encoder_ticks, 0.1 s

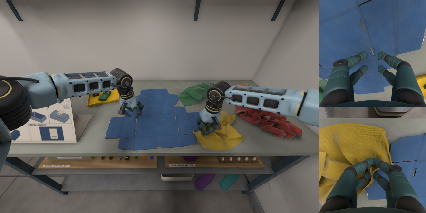R joints 107 43 -119 91 -78 73 133, 518 -222 853, 0 0 -100, -2 100 0, 0, tips 19 -4 132, 19 6 133, -19 5 133, -19 -11 131. L joints 108 25 -120 74 -72 65 121, 598 137 887, 17 -6 -98, 21 98 -3, 22, tips 19 19 131, 19 -19 131, -19 -20 132, -19 20 131. Torso joints 619. Base. Camera 139 0 1328, 76 0 -65, 0 -100 0
3265,2533,697,3087,1165,2876,3558,0,19,-4,132,19,6,133,-19,5,133,-19,-11,131,3281,2333,687,2895,1232,2787,3428,22,19,19,131,19,-19,131,-19,-20,132,-19,20,131,619,0,0,2048

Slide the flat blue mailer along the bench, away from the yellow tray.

3265,2534,697,3088,1164,2875,3558,0,19,9,125,19,-16,122,-19,-16,121,-19,8,123,3265,2232,717,2866,1214,2746,3458,24,18,20,131,19,-20,131,-19,-21,131,-19,21,131,619,0,0,2048
